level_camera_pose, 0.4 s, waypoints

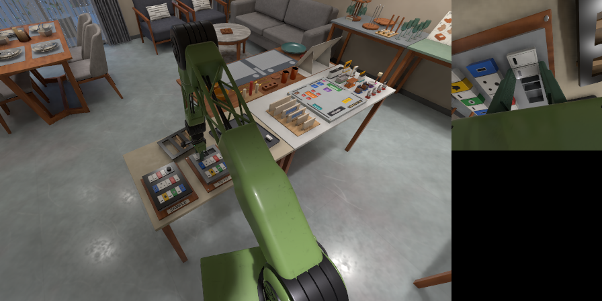R -155 945 781, 0 100 0, -55 0 83, 44. Head -11 49. Camera 987, 0 75 66, 100 0 0
R461736445500600500445500583044 E500500

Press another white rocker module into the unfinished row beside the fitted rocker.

R461736445500600500445500583054
